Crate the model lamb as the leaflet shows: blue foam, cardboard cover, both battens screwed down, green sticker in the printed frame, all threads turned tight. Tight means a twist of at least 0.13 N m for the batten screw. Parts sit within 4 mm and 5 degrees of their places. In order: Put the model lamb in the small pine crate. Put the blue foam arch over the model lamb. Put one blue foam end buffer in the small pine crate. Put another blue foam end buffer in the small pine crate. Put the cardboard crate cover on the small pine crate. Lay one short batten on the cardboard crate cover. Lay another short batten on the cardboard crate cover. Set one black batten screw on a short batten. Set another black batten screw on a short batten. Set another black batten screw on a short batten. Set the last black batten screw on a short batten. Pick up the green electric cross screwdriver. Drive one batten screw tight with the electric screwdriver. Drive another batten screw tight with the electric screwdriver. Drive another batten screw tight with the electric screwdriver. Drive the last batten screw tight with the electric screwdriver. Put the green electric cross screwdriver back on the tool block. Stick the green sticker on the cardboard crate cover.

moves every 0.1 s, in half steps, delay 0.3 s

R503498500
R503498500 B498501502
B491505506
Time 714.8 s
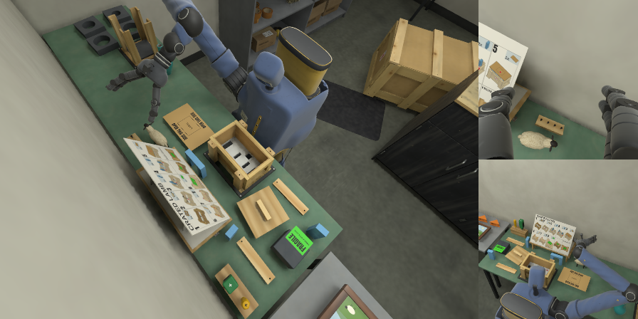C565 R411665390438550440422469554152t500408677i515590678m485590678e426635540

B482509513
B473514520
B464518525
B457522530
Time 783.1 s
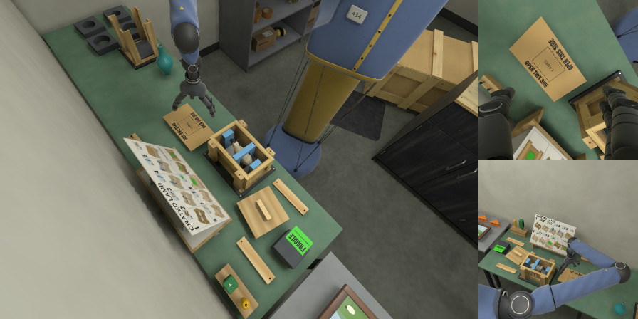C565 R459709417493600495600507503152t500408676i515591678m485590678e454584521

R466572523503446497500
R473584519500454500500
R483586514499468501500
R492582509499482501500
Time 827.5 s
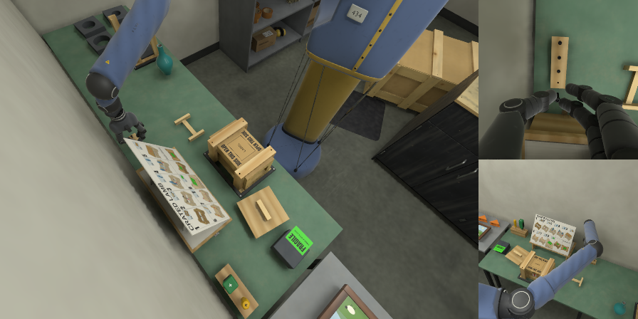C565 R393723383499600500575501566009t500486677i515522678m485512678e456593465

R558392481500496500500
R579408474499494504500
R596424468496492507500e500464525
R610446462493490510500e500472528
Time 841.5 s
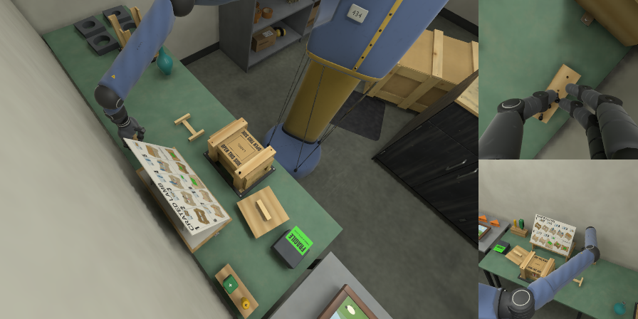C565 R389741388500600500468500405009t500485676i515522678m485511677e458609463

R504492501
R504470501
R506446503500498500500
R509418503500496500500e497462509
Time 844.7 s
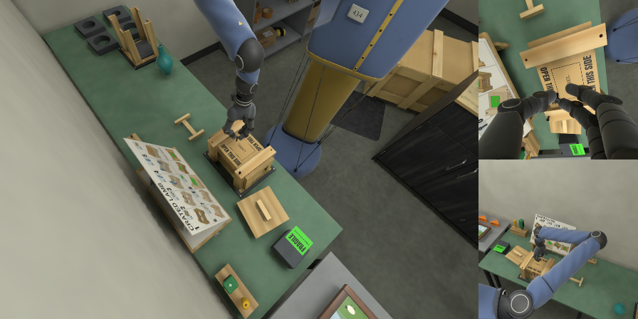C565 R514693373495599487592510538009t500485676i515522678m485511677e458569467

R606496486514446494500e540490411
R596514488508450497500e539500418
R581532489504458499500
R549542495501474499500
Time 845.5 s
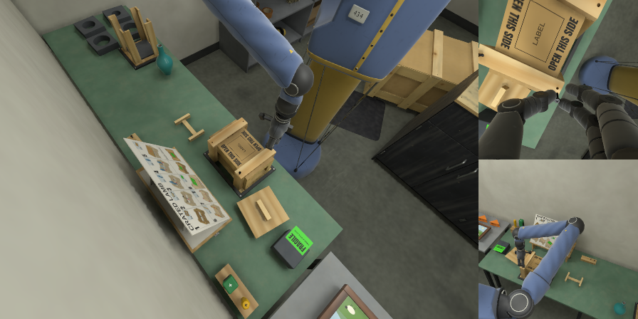C565 R551700369502600502548497588009t500485676i515522678m485511677e474567430

hold
hold
hold
R501498499
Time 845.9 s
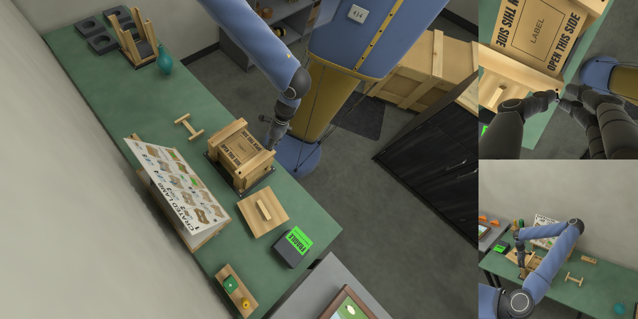C565 R551702369503600501548498588009t500485676i515522678m485511677e474570429

hold
hold
R501498501
hold
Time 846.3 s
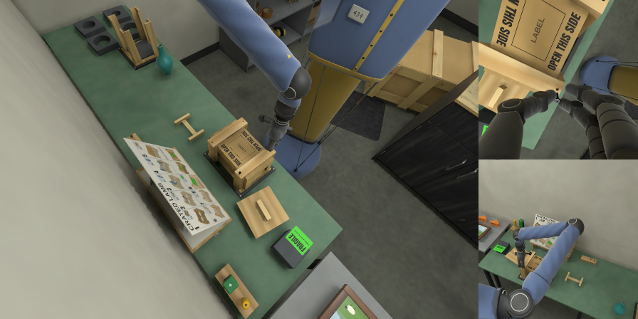C565 R551702369503600501548498588009t500485676i515522678m485511677e474570429

hold
R504508501
R506518503
R504518501
R504510501
hold
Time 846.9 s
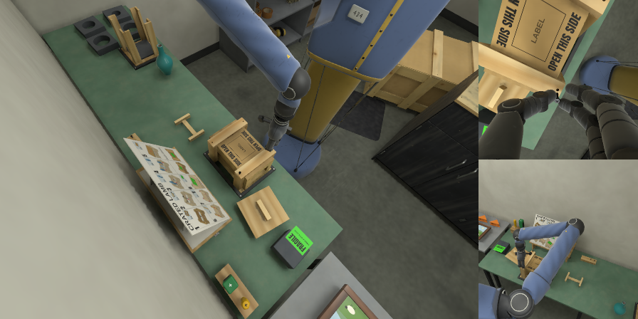C565 R551703369503600501548498588009t500485676i515522678m485511677e474571429

R503500503
hold
hold
R501500501
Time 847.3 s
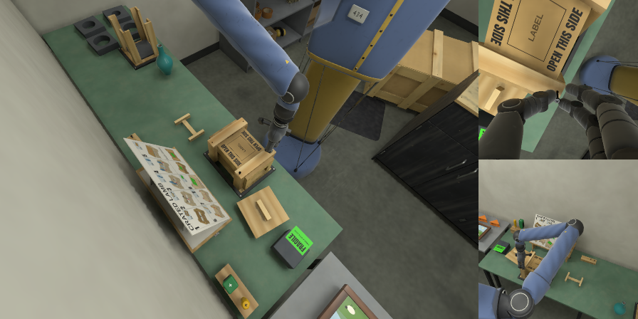C565 R551706369503600501548498588009t500485676i515522678m485511677e474573428

R499502501
R501502501
hold
R506500500
R506502500
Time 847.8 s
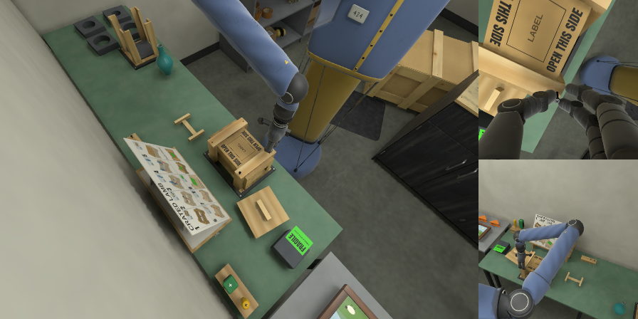C565 R551707369503600501548498588009t500485676i515522678m485511677e473573429

R503504500
R501504501
hold
hold
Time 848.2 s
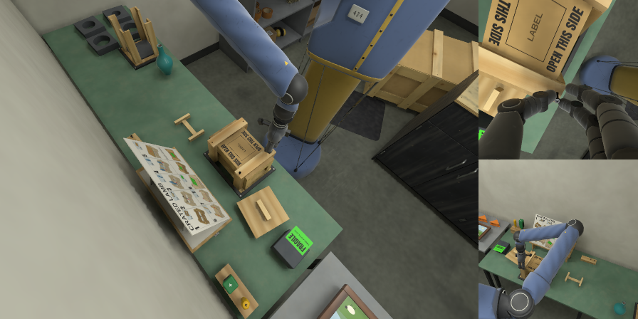C565 R551707369503600501548498588009t500485676i515522678m485511677e474574428

hold
hold
R503502500e501500499
R503506500
R503508500
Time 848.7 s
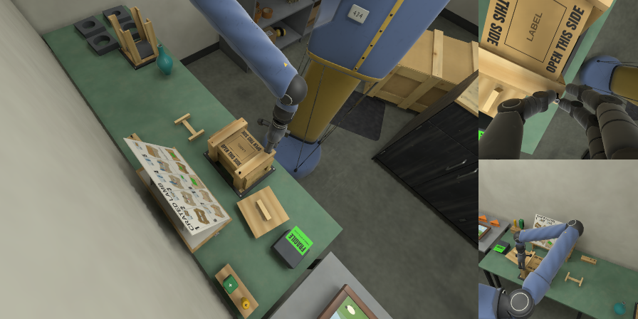C565 R551708369503600501548498588009t500485676i515522678m485511677e473574428

R504506501
R503502503
hold
hold
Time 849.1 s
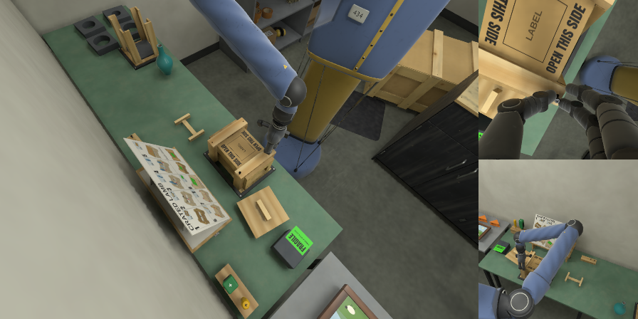C565 R551710369503600501548498588009t500485676i515522678m485511677e474575428

hold
hold
Rt500495500m500507500
Rt500491500m500507499
Rt500489500m500507499
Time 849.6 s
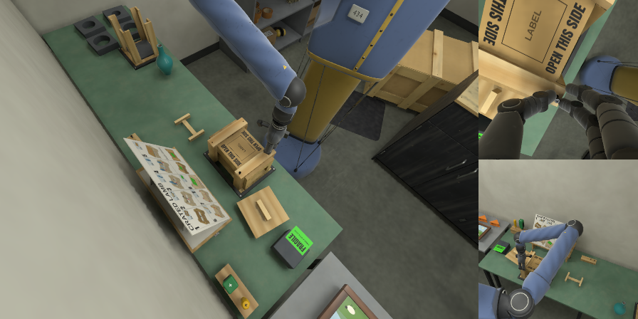C565 R551710369503600501548498588009t500485676i515522678m485511677e474575428

Rt500497500m500505500
Rt500502501m500502501
Rt500504501m500500502
Rm500499501
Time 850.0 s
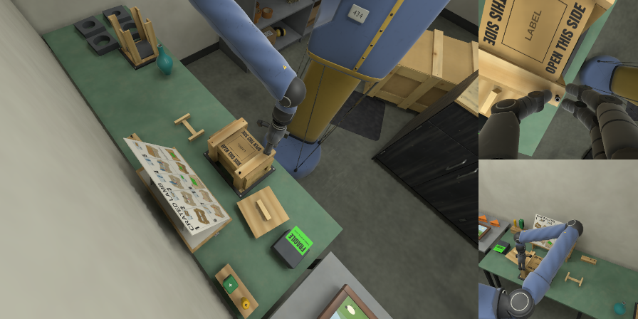C565 R551710369503600501548498588022t500476676i515522678m485518676e474575428

hold
Rt500501500
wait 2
R501474501t500497500i500499500m500503500
R499450501500502500500
R477432506500512500500
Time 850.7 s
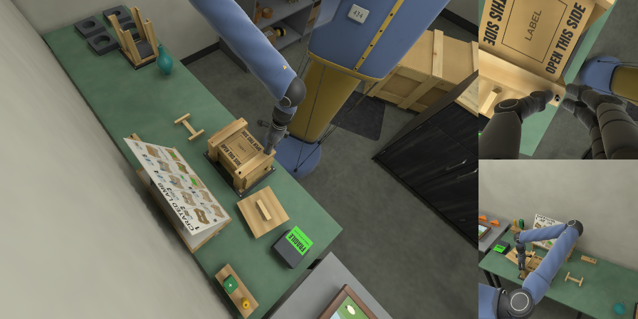C565 R551710369503600501548498588018t500480677i515522678m485519678e474575428

R451430510497526503500e474458564
R417454516483544509500e454478598
R393486524468558513500e442512625
R381506529453562516500e439536642
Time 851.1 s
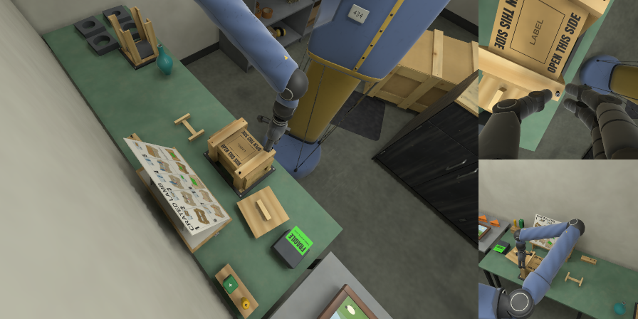C565 R549702370503600501551498586021t500477677i515521678m485521678e472570432

R384510529444562520500e447546639
R386510528439560522500e456556636
R386508525442560519500e464566630
R381506524452560509500e473558625
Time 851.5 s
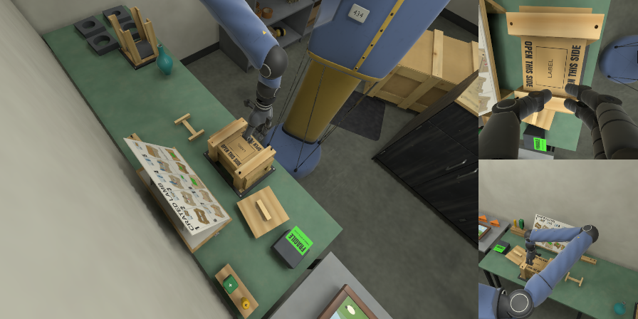C565 R527697373492598481579518559022t500477677i515521678m485522678e461570457

R379508524465560499500e483546615
R376508521473558490500e490534608
R377508522479556485500e492528596
R377506522479556482500e497526592
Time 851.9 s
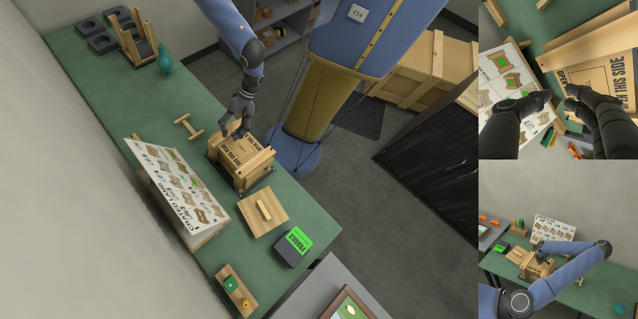C565 R501698377468583454591540508022t500477677i515521678m485522678e454580482

R377506522479556482500e501524582
R377506522479554482500e501520571
R377504519477554483500e505516561
R377504519476556482500e505518552
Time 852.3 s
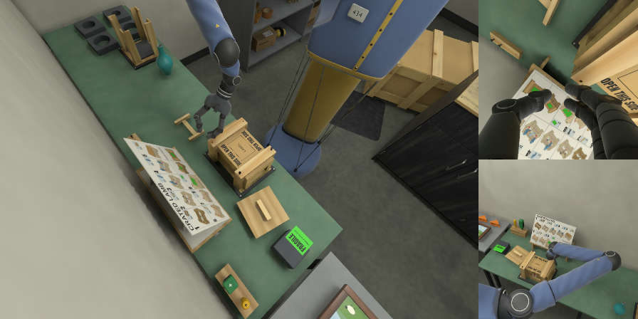C565 R473700382457579457589528463022t500477677i515521678m485522678e452586502

R377502519479556479500e503512537
R376502521487556470500e502500513
R376502518495556459500
R384502515505552452500
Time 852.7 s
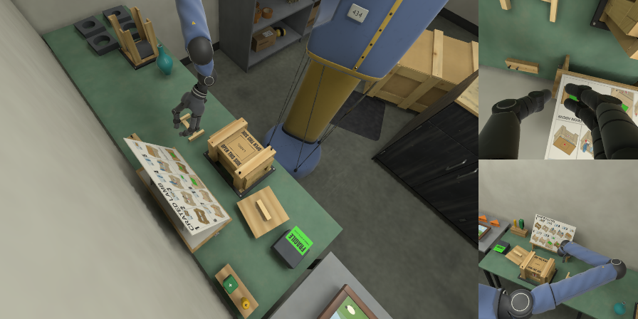C565 R449702385452579461572510431022t500477677i515521678m485522678e452589514

R395504515512548450500
R407508512514546455500e496494410
R417516511515542462500e499494395
R424520509514540469500e502502390
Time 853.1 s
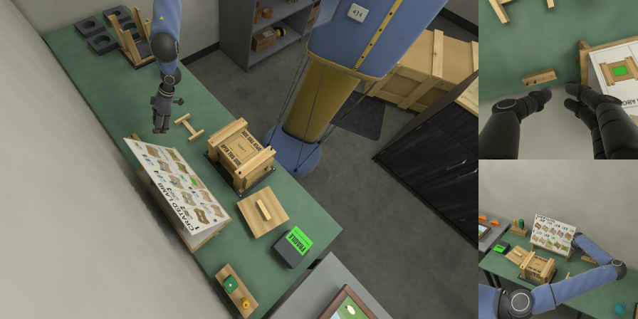C565 R419704390464590477533489406022t500477677i515521678m485522678e452588512

R428530511512538473500e506516383
R427550512510538479500
R432568512507536487500
R448582510504528496500
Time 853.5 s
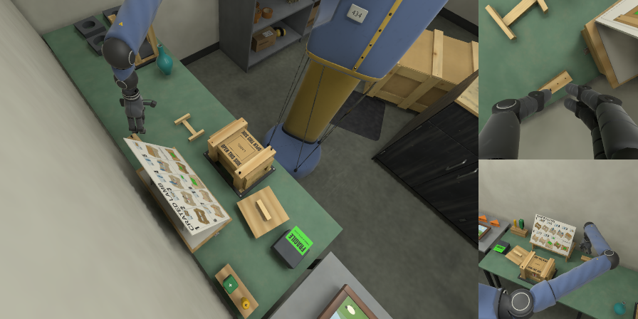C565 R400709393489599493499493400022t500477677i515521678m485522678e452587493

R463588509501520501500
R480586506500512503500
R493578504
R500562503
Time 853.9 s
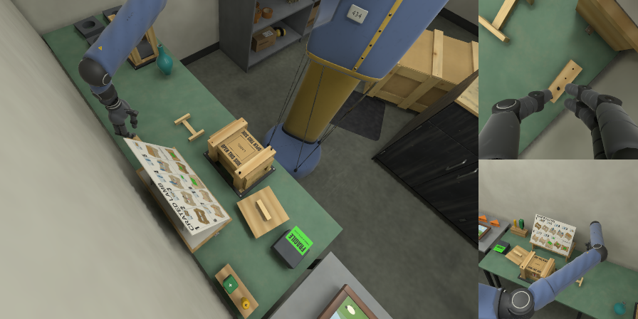C565 R387721395501600500476500403022t500477677i515521678m485522678e455597472

R504542501
R504518501
hold
hold
